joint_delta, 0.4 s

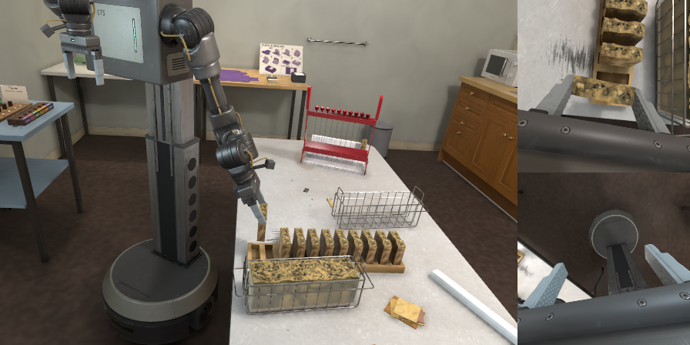R joints 129 -8 -98 121 -57 26 -137, 314 45 493, 0 0 -100, 0 -100 0, 110. L joints -16 11 48 114 -34 -103 102, 196 606 156, -20 43 -88, 91 41 -1, 78. Torso joints 896. Base. Camera 1044 985 750, -81 -38 -44, -46 89 7

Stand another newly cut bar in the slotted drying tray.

R500501500501500500500500 L511583443357527558594488 B500500500
